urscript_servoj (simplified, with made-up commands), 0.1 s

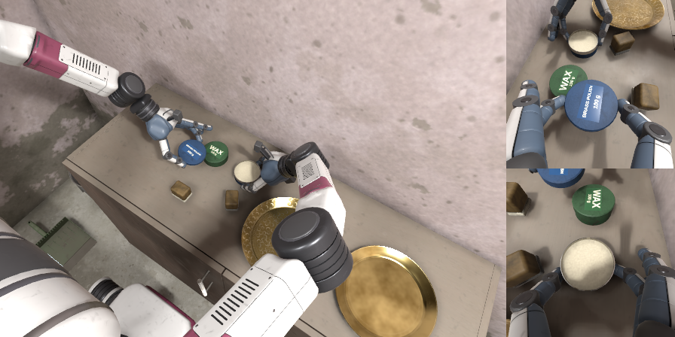R joints 100 15 43 54 -7 -50 -11, 663 -58 19, -5 64 -77, 99 12 4, 68, tips 0 -47 145, 23 77 145, 0 39 146, -23 88 140. L joints 120 29 29 91 10 -26 -16, 603 121 66, 13 -65 -75, -99 -15 -5, 75, tips 0 48 145, 23 -85 142, 0 -44 147, -23 -81 144. Torso joints 187. Camera 231 -312 837, 46 27 -84, 55 -84 3
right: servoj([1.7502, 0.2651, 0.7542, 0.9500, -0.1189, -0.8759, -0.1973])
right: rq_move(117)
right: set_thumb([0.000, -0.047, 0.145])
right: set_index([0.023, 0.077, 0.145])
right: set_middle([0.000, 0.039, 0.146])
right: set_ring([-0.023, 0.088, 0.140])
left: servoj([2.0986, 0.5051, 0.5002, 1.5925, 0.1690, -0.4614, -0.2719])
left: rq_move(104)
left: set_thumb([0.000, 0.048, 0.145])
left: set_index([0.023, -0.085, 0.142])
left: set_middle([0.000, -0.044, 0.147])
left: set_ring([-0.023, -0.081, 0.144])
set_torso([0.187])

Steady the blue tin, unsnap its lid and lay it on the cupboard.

right: servoj([1.7441, 0.2601, 0.7543, 0.9358, -0.1165, -0.8904, -0.1937])
right: rq_move(148)
right: set_thumb([0.000, -0.031, 0.144])
right: set_middle([0.000, 0.015, 0.142])
right: set_ring([-0.023, 0.082, 0.143])
left: servoj([2.1631, 0.5067, 0.4030, 1.6534, 0.1269, -0.4373, -0.2594])
left: rq_move(135)
left: set_thumb([0.000, 0.031, 0.144])
left: set_index([0.023, -0.089, 0.140])
left: set_middle([0.000, -0.019, 0.143])
left: set_ring([-0.023, -0.080, 0.145])
